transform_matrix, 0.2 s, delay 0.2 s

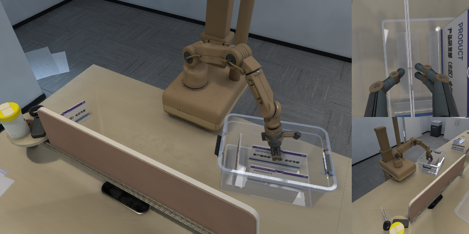R 194 435 73, -3 33 -94, 96 27 6, 18, tips 0 -18 122, 10 15 123, -10 14 123. Camera 955 431 949, -61 -36 -71, -50 87 -1
matrix: -0.271 0.962 -0.028 0.194 0.907 0.265 0.328 0.435 0.323 0.064 -0.944 0.073; gripper: 0.018; thumb: 0.000 -0.018 0.122; index: 0.010 0.015 0.123; middle: -0.010 0.014 0.123

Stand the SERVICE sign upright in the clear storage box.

gripper: 0.034; thumb: 0.000 -0.025 0.122; index: 0.010 0.024 0.123; middle: -0.010 0.023 0.123
